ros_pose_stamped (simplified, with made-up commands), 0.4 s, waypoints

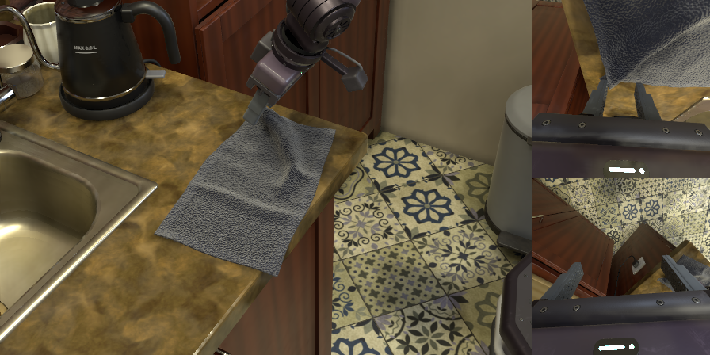R 497 -309 1047, 0 0 -100, 0 100 0, 110. L 701 -135 842, 33 -32 -89, 70 71 0, 37. Camera 872 718 1490, -15 -73 -67, -97 24 -5
right_pose: {position: {x: 0.4973, y: -0.3095, z: 1.0474}, orientation: {x: 0.000, y: 1.000, z: 0.002, w: 0.001}}
right_gripper: {position: 0.1100}
left_pose: {position: {x: 0.7009, y: -0.1352, z: 0.8419}, orientation: {x: 0.370, y: 0.898, z: -0.089, w: 0.221}}
left_gripper: {position: 0.0373}

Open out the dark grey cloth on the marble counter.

right_pose: {position: {x: 0.4973, y: -0.3097, z: 1.0473}, orientation: {x: 0.000, y: 1.000, z: 0.001, w: 0.001}}
left_pose: {position: {x: 0.7063, y: -0.1118, z: 0.8737}, orientation: {x: 0.369, y: 0.895, z: -0.094, w: 0.230}}
